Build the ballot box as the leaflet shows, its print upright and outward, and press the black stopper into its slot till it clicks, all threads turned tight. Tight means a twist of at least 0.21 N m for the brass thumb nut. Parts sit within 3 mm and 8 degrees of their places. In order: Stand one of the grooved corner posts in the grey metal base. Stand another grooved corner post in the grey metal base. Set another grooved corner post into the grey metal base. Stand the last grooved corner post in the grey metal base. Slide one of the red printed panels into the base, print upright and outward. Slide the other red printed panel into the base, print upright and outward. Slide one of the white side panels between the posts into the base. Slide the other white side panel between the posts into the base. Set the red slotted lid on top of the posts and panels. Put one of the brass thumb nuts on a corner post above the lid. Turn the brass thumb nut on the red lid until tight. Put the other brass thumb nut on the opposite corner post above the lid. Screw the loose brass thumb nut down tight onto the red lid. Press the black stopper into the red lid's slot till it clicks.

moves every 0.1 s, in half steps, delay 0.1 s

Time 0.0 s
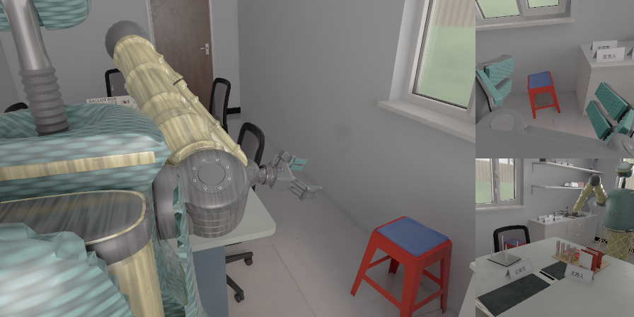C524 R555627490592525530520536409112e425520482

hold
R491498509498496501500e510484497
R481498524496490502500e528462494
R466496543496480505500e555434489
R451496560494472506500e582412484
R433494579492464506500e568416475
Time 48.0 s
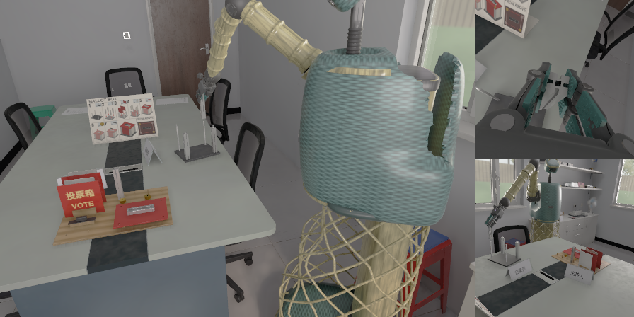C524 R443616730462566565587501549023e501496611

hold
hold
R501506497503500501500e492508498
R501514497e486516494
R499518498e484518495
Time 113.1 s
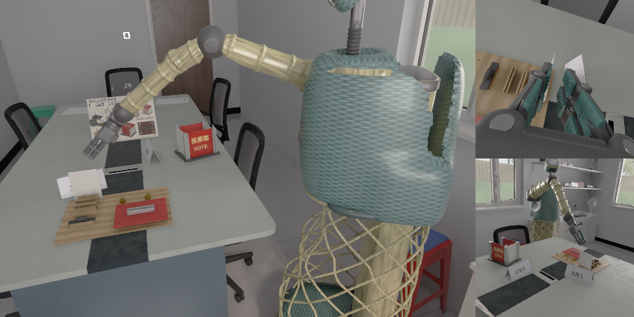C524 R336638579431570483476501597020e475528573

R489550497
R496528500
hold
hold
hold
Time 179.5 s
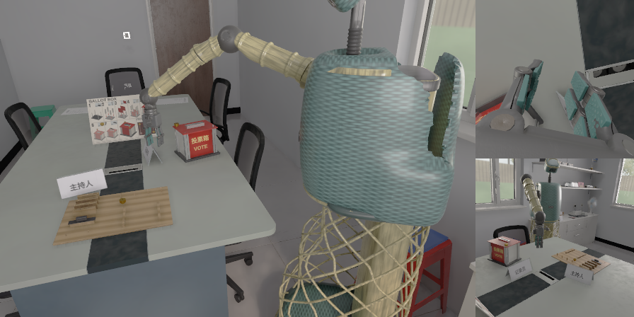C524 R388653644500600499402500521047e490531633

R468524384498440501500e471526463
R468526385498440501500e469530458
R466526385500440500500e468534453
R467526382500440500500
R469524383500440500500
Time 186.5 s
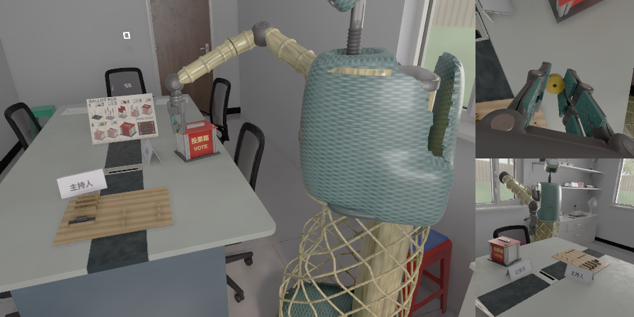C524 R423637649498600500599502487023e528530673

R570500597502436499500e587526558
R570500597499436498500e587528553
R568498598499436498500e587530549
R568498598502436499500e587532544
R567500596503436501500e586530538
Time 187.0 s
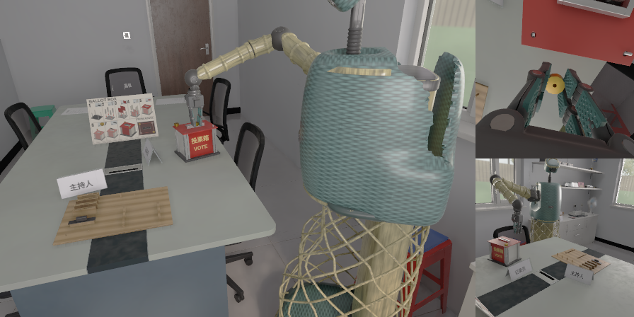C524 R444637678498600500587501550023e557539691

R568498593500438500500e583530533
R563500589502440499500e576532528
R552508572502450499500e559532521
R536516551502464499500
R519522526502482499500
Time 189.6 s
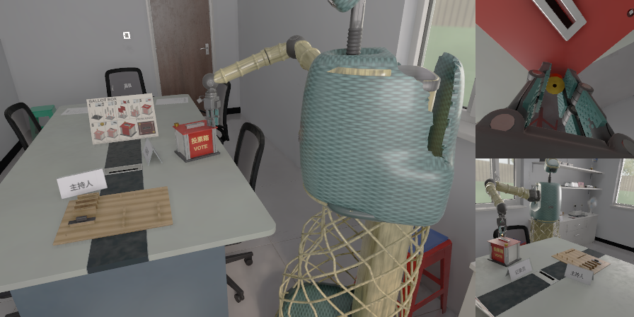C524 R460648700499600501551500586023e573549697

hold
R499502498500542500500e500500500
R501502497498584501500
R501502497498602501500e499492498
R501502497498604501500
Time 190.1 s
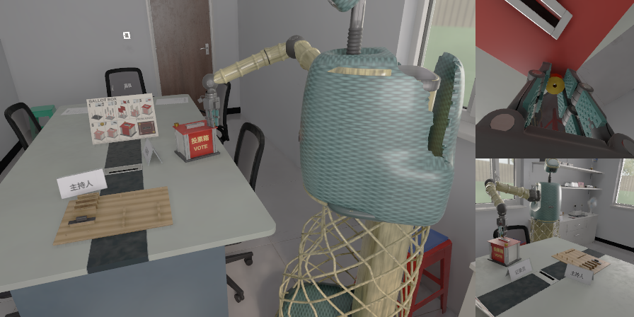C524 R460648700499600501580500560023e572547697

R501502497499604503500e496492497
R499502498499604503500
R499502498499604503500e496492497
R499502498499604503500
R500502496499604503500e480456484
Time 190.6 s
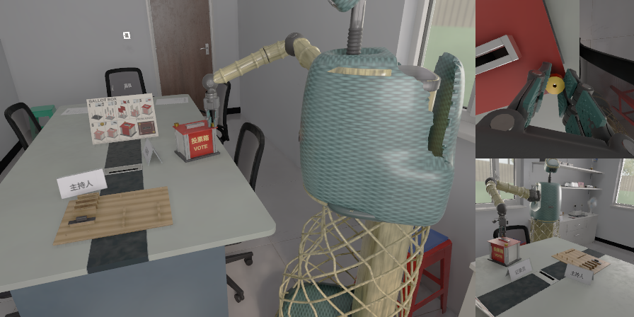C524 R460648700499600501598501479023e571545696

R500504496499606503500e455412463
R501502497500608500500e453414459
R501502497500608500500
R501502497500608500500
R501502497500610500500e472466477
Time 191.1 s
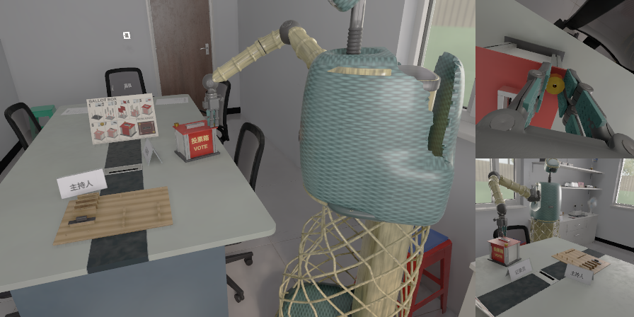C524 R460648700499600501537501407023e563529689

R501502497500612500500
R501502497500612500500e472466474
R501504497498612501500
R501504497498614501500
R500504496500616500500e459460461
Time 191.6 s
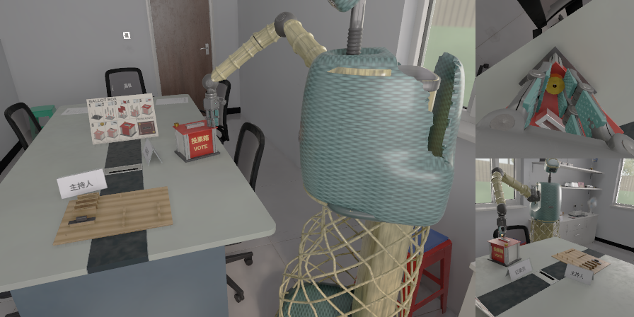C524 R460648701499600501440500420023e556520682

R500504496500618500500
R500504496500618500500e453462455
R500504496500618500500
R502504495498620501500e448466449
R502504495498620501500
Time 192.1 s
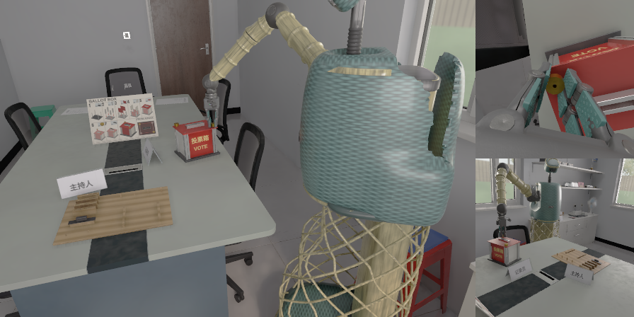C524 R460648701499600501401499516023e544509671

R502504495500618500500e446474445
R502504495500604500500
R502504495500562500500
hold
hold
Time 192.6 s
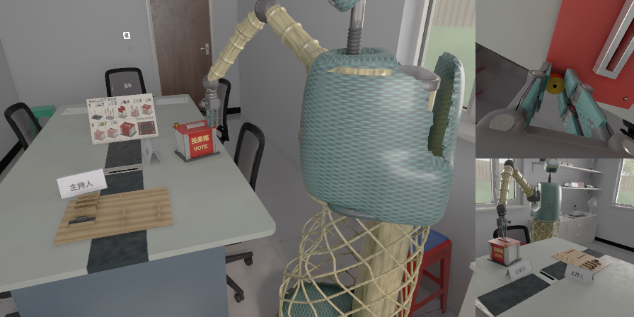C524 R460648701499600501453499588022e532503658

R502506495500500500516
hold
R500504496
hold
R500498500500498500500
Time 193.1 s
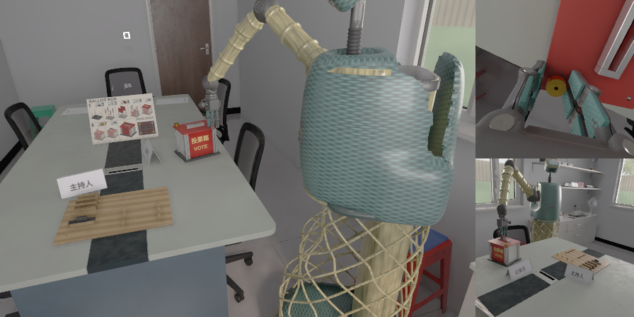C524 R460648700499600501454499589039e531503658

R502498499500464500500
R502498499500418500500e540516542
R502498499502390499500e552526556
R500498500502382499500
R498498501500382500500e552534556
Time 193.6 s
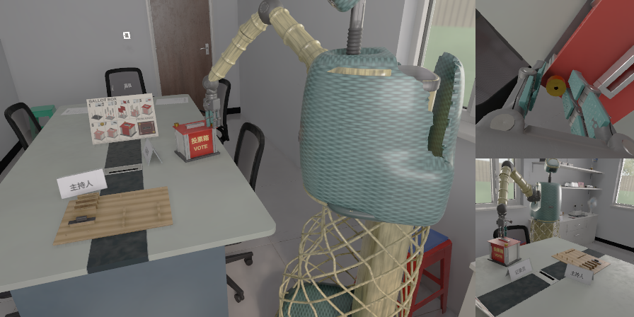C524 R460648700499600501417499556039e539506665

R497498499500382500500e554538555
R500498500502382499500
R502500499502382499500e547542545
R501498497499384498500
R501498497499386498500e539542538
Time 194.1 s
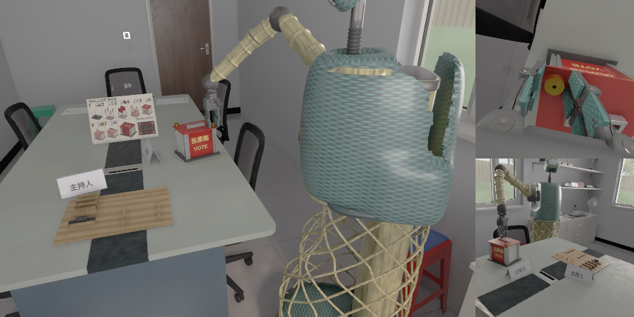C524 R460648700499600501413500451039e552515678

R499498498502388499500
R500500500502388499500e531538529
R499500498500390500500
R502500499500392500500e527536524
R502498499500392500500
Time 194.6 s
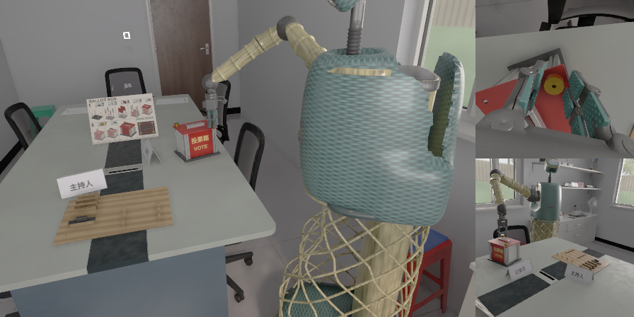C524 R460648700499600501509501400039e562527688

R499498498502392499500e519532519
R499498498502394499500
R499500498502394499500e516528514
R501500497499392498500
R501500497499392498500
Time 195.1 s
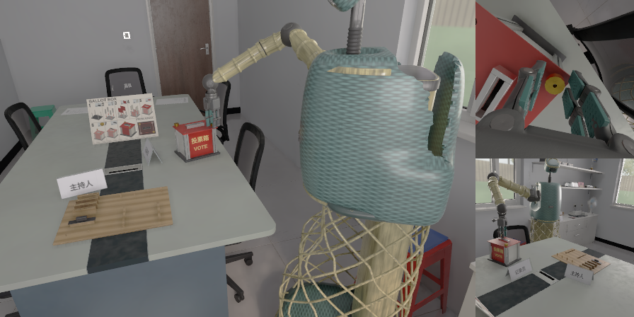C524 R460648700499600501589501454039e567535692

R499496498500392500500e513524511
R499496498502394499500
R502500499502394499500e512522510
R499500498500394500500
R499500498500396500500
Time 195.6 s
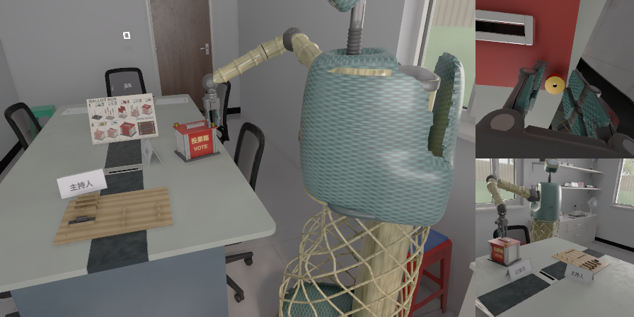C524 R460648700499600501587500549039e569541694

R501498497502410499500e508516507
R501498497502448499500
R500498500500482500461
hold
hold
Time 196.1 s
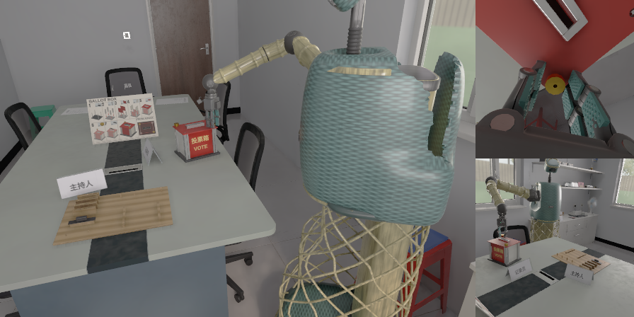C524 R460648700499600501550500586035e570543695

hold
R501500497500514500500
R500500496500552500500e484466486
R500500496500586500500e465430469
R501500497500602500500
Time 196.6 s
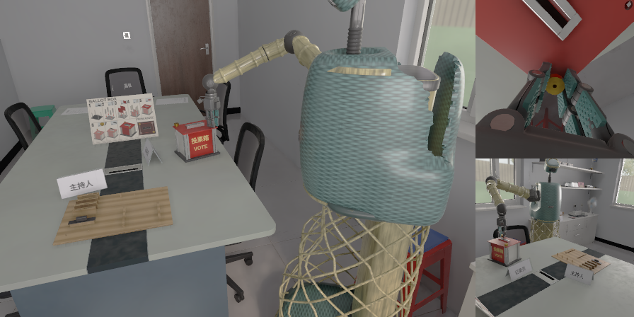C524 R460648701499600501564500577022e569540694

R501500497500606500500
R501500497499608503500
R501500497499608503500
R501500497500610500500
R500500496500612500500e474466477
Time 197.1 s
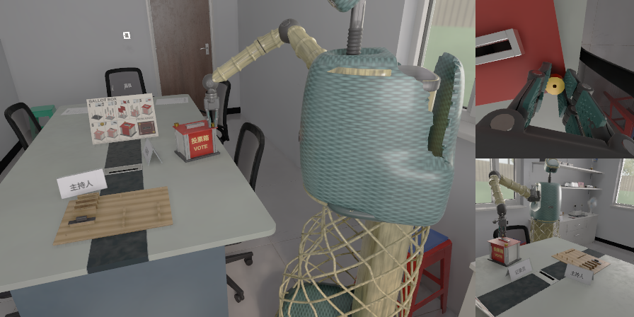C524 R460648701499600501600501491022e562527688

R500500496500612500500
R501500497498612501500
R501500497501614502500e467462468
R500502496500616500500
R500502496500618500500
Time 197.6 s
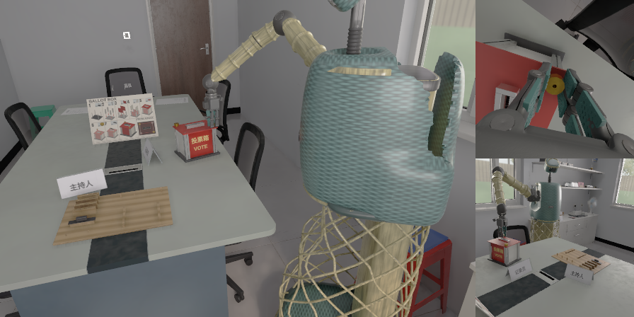C524 R460648701499600501532501405022e552516679

R500502496500618500500
R500502496500618500500e451464451
R500502496500618500500
R502502495500618500500
R502502495500618500500e446472445
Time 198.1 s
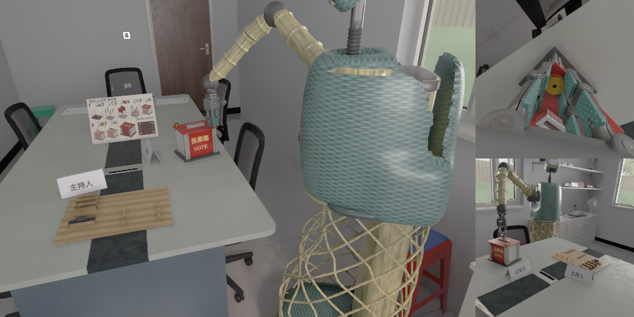C524 R460648701499600501439500421022e542508668

R502502495500618500500
R502504495500618500500
R502504495500618500500
R502504495500618500500e444492441
R502504495500618500500
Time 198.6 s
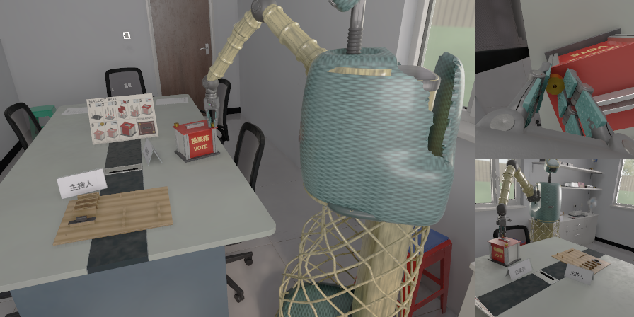C524 R460648701499600501402499519022e527501653

R502504495498618501500
R502504495500600500500
R502504495500554500500
hold
R502504495500502500500
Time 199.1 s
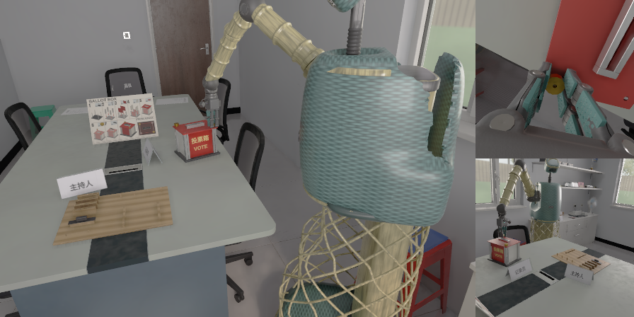C524 R460648701499600501453499588022e515501640

hold
hold
R502504495500498500517
hold
hold
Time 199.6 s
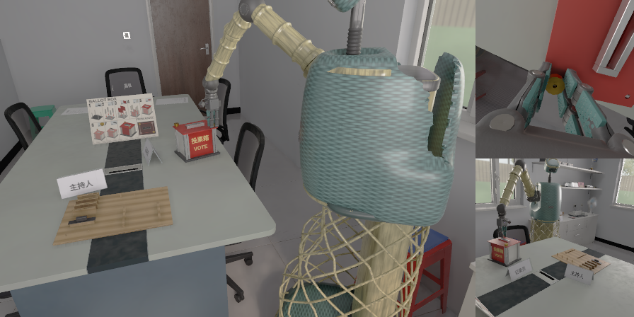C524 R460648701499600501454499589036e514501640

hold
R499498498500482500500
R499498498500436500500
R500500500500398500500e550500555
R503500501502384499500
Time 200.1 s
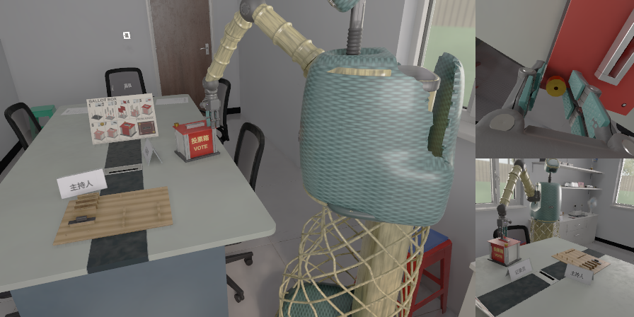C524 R460648700499600501437499577039e517501643

R500498500502382499500e558506562
R499498498501382497500
R500498500499382498500
R500498500500382500500
R500498500500384500500e560524561
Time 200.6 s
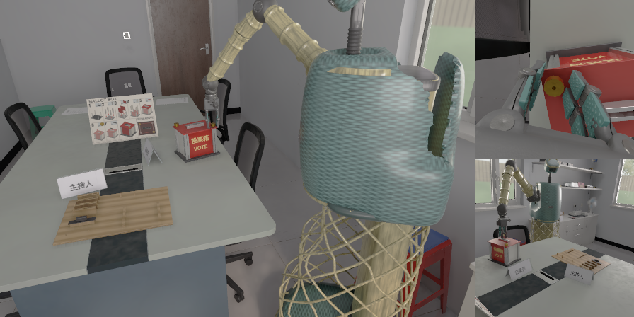C524 R460648700500600501402500479040e532503658

R499498498500384500500
R501498497500384500500
R502500499500382500500e552536551
R500500500502382499500
R500498500502382499500e548542547
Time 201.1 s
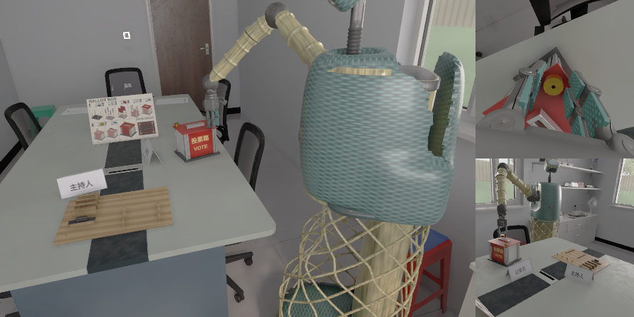C524 R460648700499600501484501401040e549513675

R499498498500384500500
R501500497500386500500
R501500497500388500500e534540534
R499498498502388499500
R500498500502388499500e528538526
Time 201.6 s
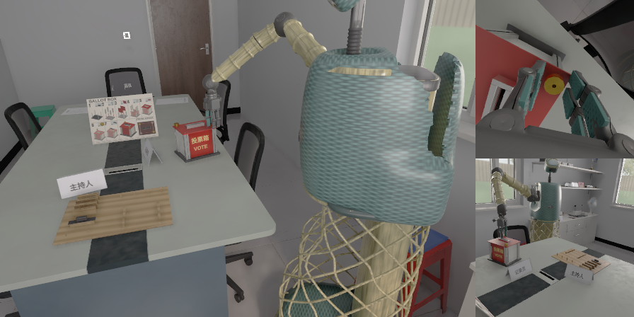C524 R460648700499600501579501439039e559523685

R499498498501390497500
R502500499499392498500e523536522
R499500498500392500500
R501500497500392500500e521530518
R499498498500394500500
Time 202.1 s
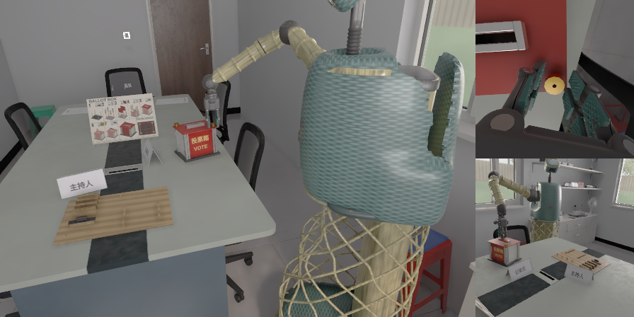C524 R460649700499600501597500526040e564531690

R499498498502394499500e522540520
R499500498502416499500e525548521
R502500499500458500500
R502498499500490500461
hold
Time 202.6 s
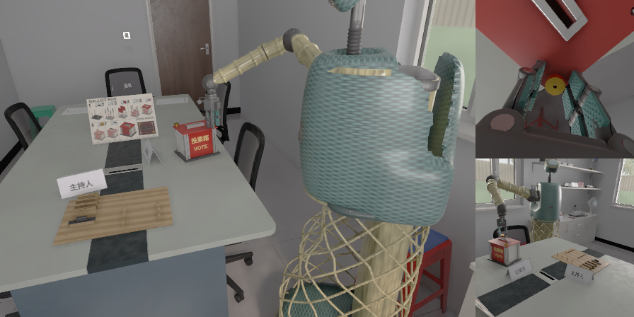C524 R460649701499600501551500586039e569540694

hold
hold
R501498497500524500500
R501500497498566501500e480464484
R501500497498596501500
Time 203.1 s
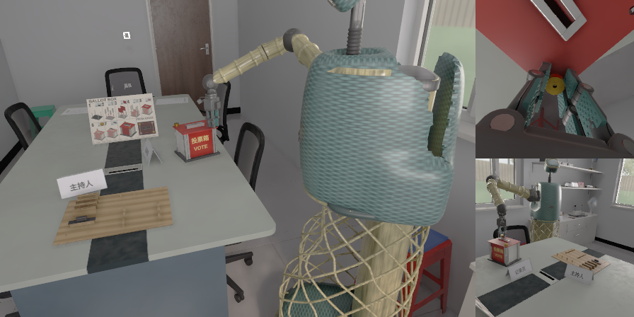C524 R460648701499600501562500579023e567537693

R501500497500606500500
R501500497500608500500e483470484
R501500497500608500500
R501500497500608500500e482470483
R501500497501610502500
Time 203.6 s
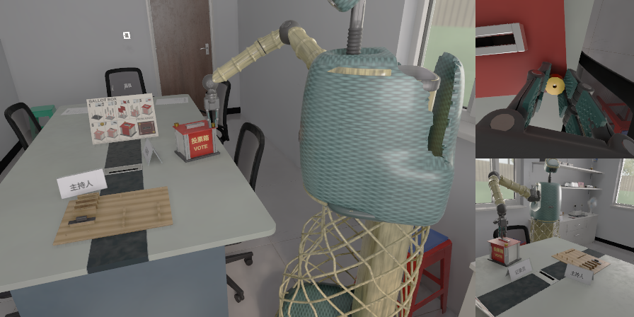C524 R460648701499600500600501503023e563529689

R501500497501612502500
R501500497500612500500e472464474
R500500496500612500500
R500500496500614500500
R500500496500616500500e461460462
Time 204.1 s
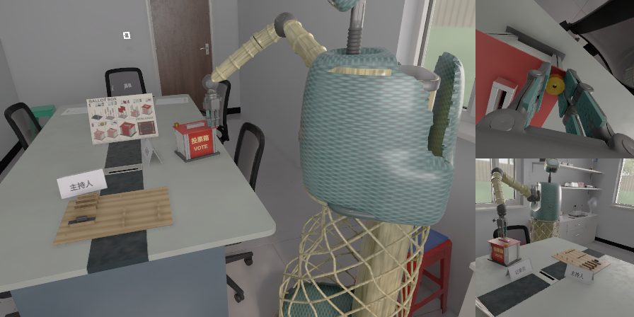C524 R460648701499600501553501415023e556520682

R500500496500618500500
R500502496500618500500
R500502496500618500500e451462451
R502502495500618500500
R502502495500618500500
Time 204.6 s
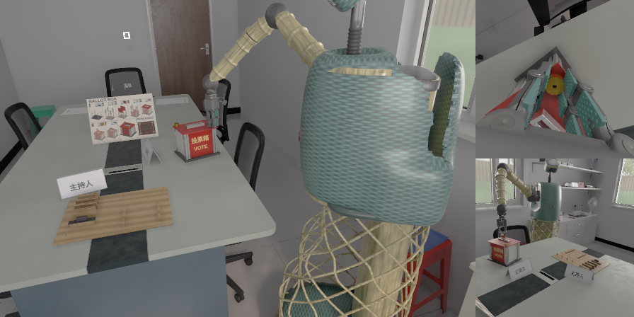C524 R460648701499600501450500414023e544510671

R502502495500618500500e445472443
R502502495500618500500
R502502495500618500500
R502504495500620500500
R502504495500620500500e444492441
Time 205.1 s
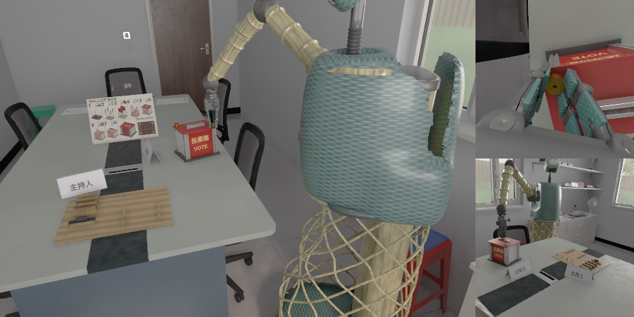C524 R460648701499600501400499505023e530502656

R502504495500618500500
R502504495500616500500
R502504495500584500500
R501504493500536500500
R502504495
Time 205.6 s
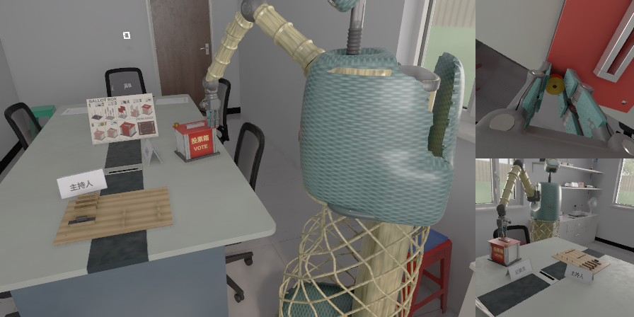C524 R460648701499600501453499588023e516501641

hold
R502504495500500500516
hold
hold
hold
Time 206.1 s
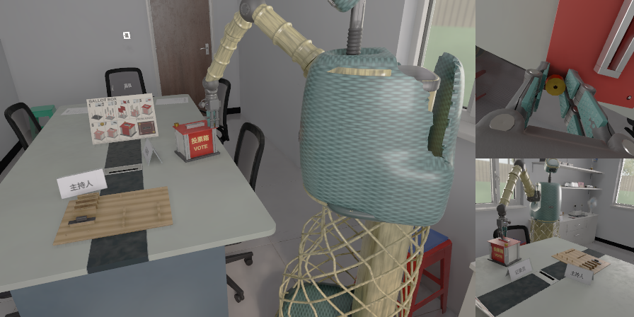C524 R460648701499600501454499589037e515501641

R501500497500498500500
R499500498499464498500
R499500498499418498500e541500546
R500500500500390500500
R503500501500382500500
